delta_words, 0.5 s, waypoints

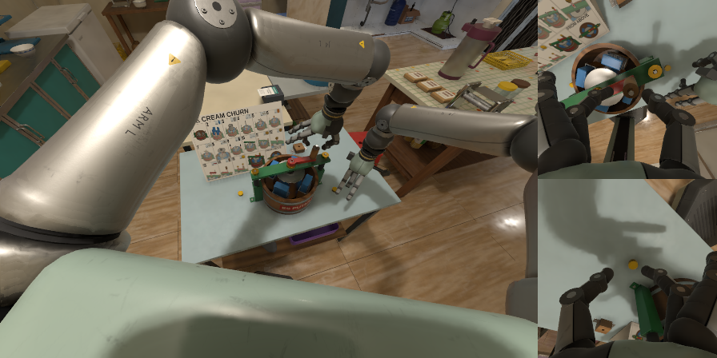R 346 632 422, -2 100 -3, -57 -3 -82, 40, tips 0 -29 145, 23 102 129, 0 28 147, -23 101 131. L 165 453 451, -5 98 17, 97 9 -22, 41, tips 0 30 145, 23 -97 134, 0 -28 147, -23 -98 133. Base. Camera 735, 0 83 56, 100 0 0

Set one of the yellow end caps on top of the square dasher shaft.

R left 36 down 47 away 11 cw 4 open 1t500500500i500500500m500500500r500502498 L left 84 up 17 near 8 tipnear 3 ccw 10 close 1t500500500i500494496m500500500r500495496 B500500500
